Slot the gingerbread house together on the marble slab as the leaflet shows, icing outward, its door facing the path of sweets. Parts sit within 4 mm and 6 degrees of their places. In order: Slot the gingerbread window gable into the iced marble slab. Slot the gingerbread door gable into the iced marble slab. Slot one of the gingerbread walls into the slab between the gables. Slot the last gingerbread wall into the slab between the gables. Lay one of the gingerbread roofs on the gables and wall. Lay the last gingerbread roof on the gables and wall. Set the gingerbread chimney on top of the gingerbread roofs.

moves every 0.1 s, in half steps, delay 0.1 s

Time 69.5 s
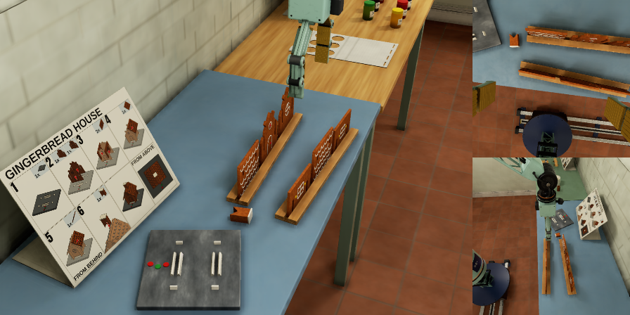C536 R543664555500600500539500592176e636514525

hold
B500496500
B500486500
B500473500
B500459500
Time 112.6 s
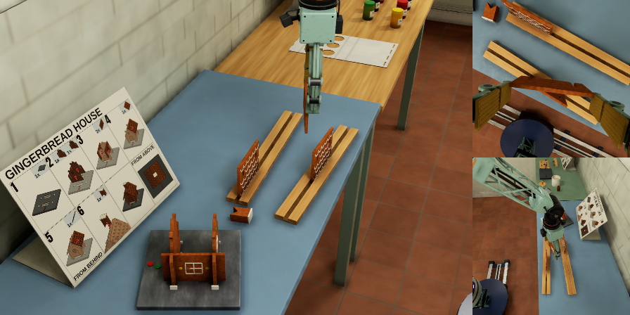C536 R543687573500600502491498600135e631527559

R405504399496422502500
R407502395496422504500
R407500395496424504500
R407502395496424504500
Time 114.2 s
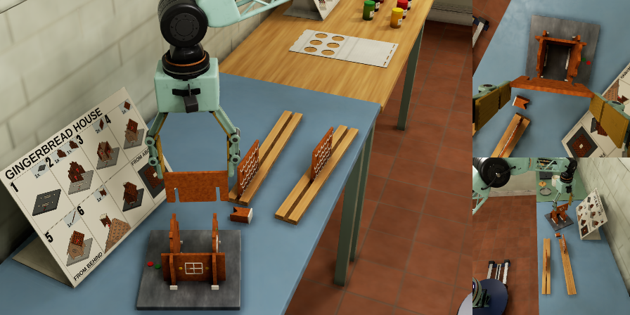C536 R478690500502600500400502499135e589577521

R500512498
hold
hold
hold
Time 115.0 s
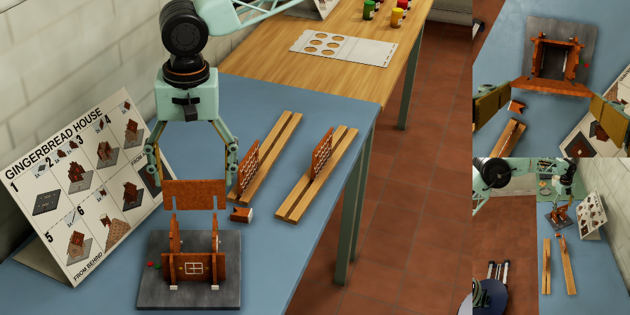C536 R478695499500600499400500499135e589577521

R502536500
R500538500
R500546500
R500554500
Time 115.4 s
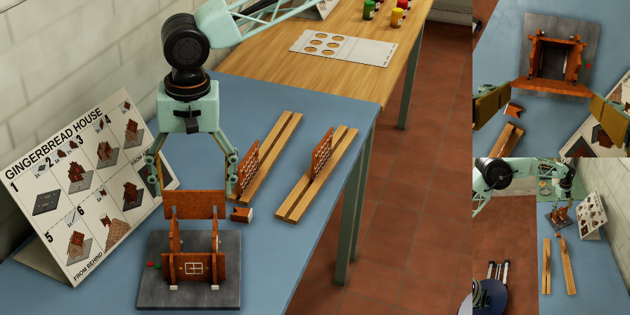C536 R478702499500600499400500499135e588580521

R500560500
R500558500
R500554500
R500550500
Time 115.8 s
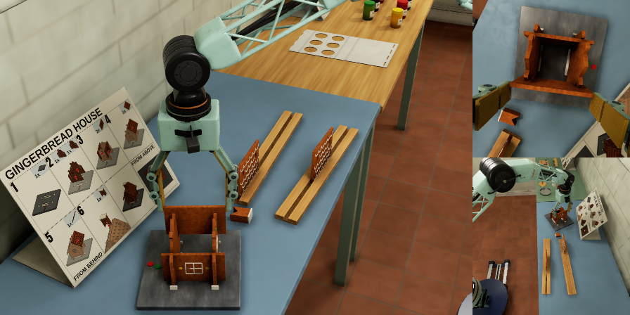C536 R478714499500600499400500499135e585585521

R500544500
R500544500
R500536500
R500520500
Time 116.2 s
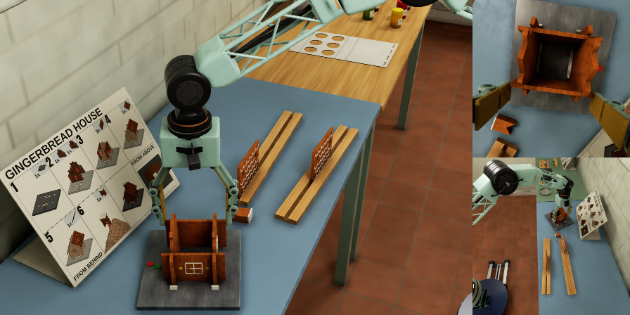C536 R478724499500600499400500499135e583589520

hold
R500500500
hold
hold
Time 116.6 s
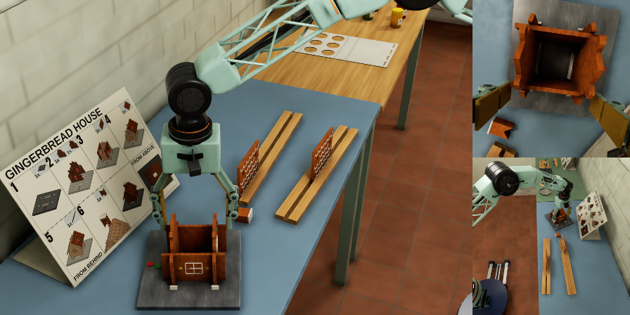C536 R478725499500600499400500499135e583589520

R500500500500500500520
hold
hold
hold
hold
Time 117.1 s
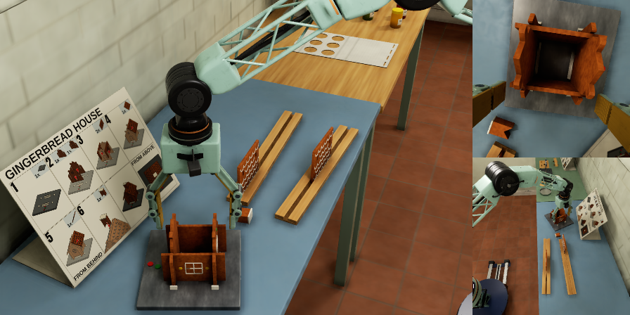C536 R478725499500600499400500499156e583589520

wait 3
R500490500
R502478502
R505456512500506500500
R510442527500516500500
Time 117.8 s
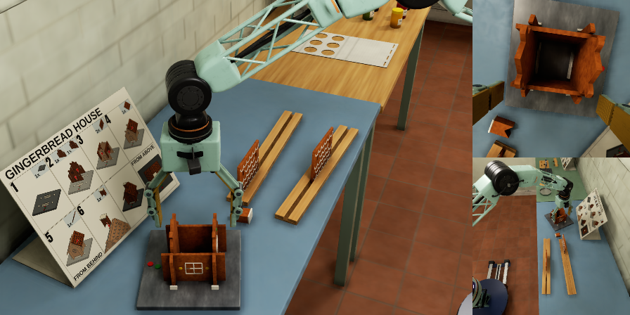C536 R478721500499600499400499500156e584586521

R521436552500542502500
R532440571502570504500
R541452584501586506500
R543462584499588506500
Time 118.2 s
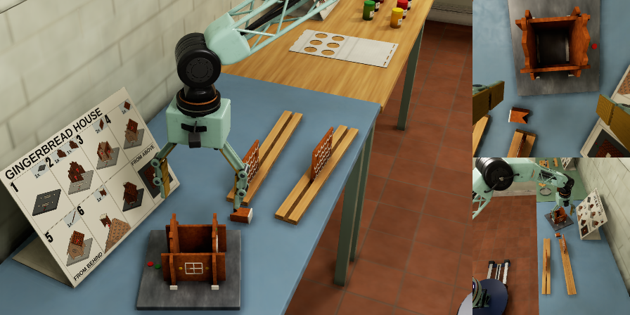C536 R483710511496600500406496535156e592570528

R545474584499586506500
R545480584499586506500
R549486583497586506500
R549490585497584506500
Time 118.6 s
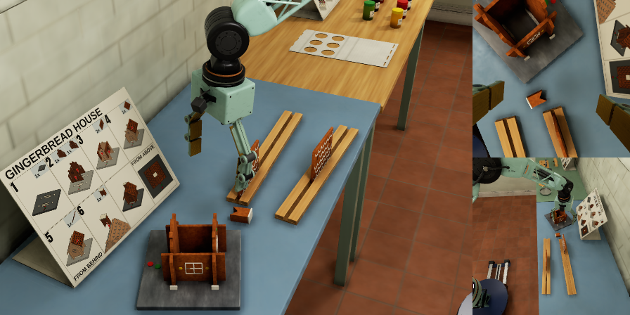C536 R492705528490600502445493583156e601557537

R549494585495584506500
R546498586495584508500
R548502589493582507500
R550504593493578507500
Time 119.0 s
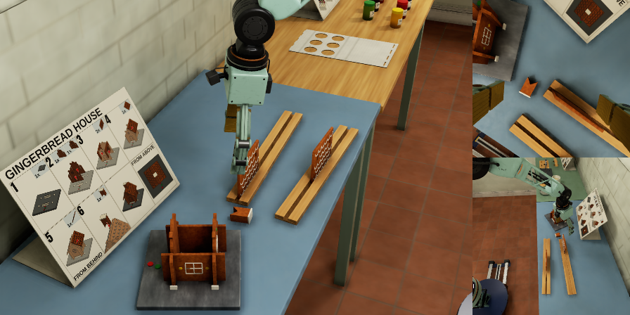C536 R501704546486599504503496600156e608548546

R541512578495558506500
R527518555500530502500
R514522527
R503522508502500498500
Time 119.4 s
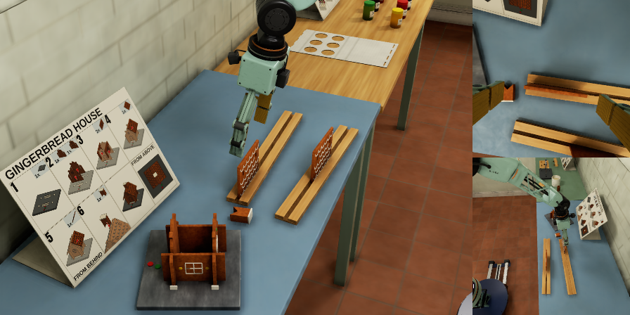C536 R509707560483598506538501593156e611545552

R500514500
hold
R500502500
hold
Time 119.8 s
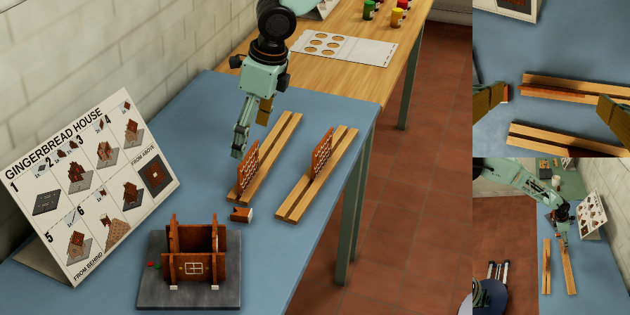C536 R509709561484598506537500593156e610546552

hold
R500508500
R500518500
R500536500
R500550500
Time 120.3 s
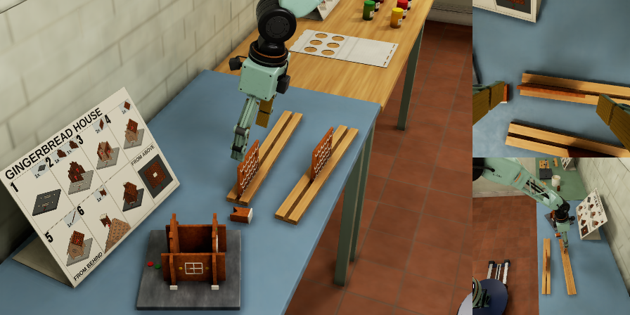C536 R509712561484598506537500593156e608548552

R500560500
R500562500
R500548500
R500532500
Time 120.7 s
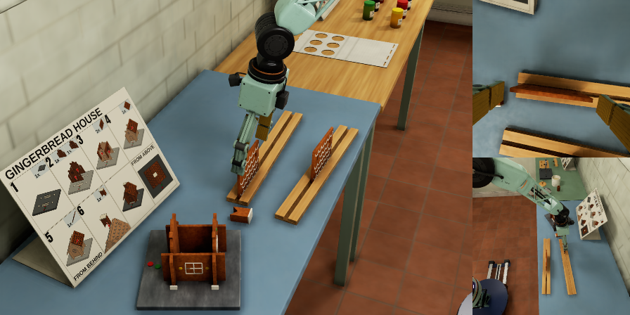C536 R509724561484599506537500593156e602554552

R500518500
hold
hold
hold
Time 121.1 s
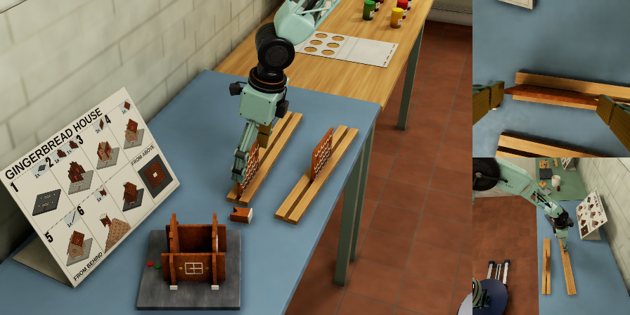C536 R509727561484598506537500593156e601556552

hold
R500500500500500500478
hold
hold
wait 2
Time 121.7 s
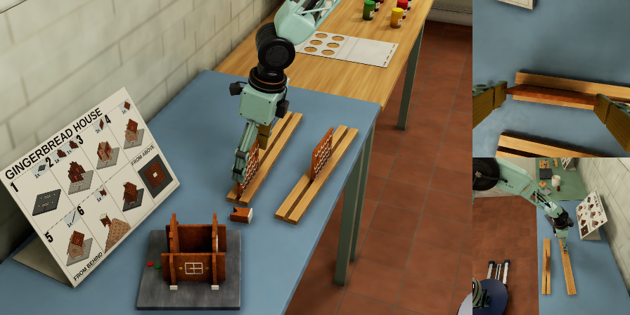C536 R509727561484598506537500593135e601555552

hold
hold
R500490500
R500474500
R500444500
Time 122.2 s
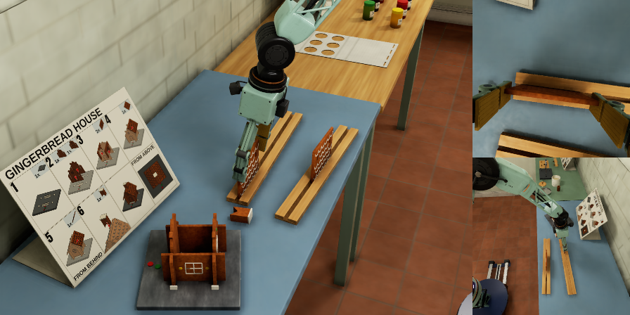C536 R509725561484598506537500593135e602554552

R500418500
R500414500
R500430500
R500460500
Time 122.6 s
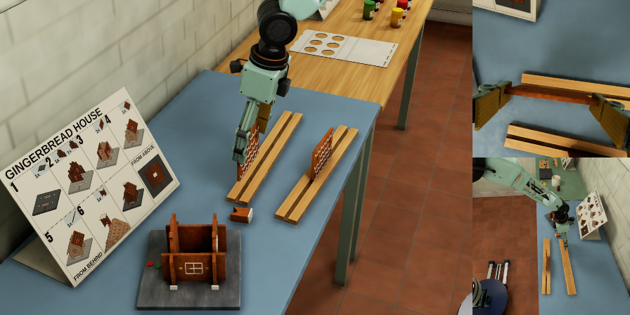C536 R509709561483598506537500593135e610546552

R500482500
hold
hold
R500500498
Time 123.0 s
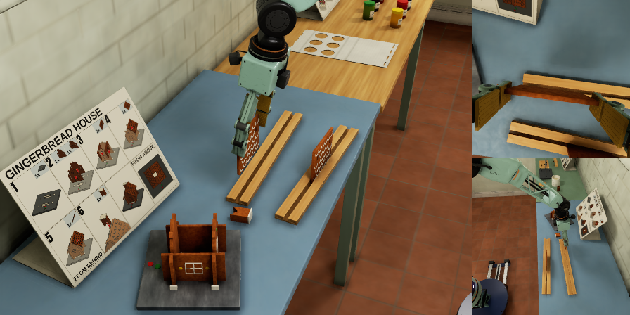C536 R509707561484598506537500593135e611545552

R495498486
R489492465498502500500
R482478434492512499500
R476464409484524497500
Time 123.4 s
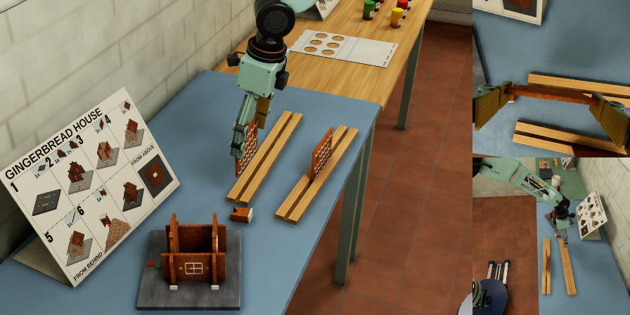C536 R507705554484599505540502592135e611545549

R472452389470540493500
R469446379459554488500
R467442377451562484500
R467446373450562479500
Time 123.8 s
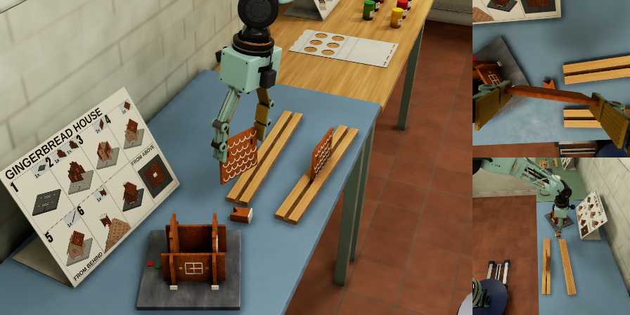C536 R501694530490599487570516569135e609547544

R464454368450560475500
R464466366452558474500
R458488368453558468500
R453506369453556466500
